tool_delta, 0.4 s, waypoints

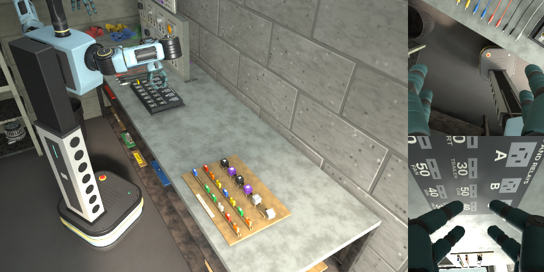R -231 869 1513, 25 90 -36, 86 -4 50, 30, tips 18 -22 131, 19 24 131, -19 23 131, -19 -23 131. L -657 567 1809, 0 100 0, 85 0 -53, 112, tips 19 66 131, 19 -66 131, -19 -66 131, -19 66 131. Base. Camera 1828, 1 63 78, 100 -1 0

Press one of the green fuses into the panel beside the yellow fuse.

R349520576501499499499t500500500i500500500m500500500r500501500 L500501500500500500500 B500500500
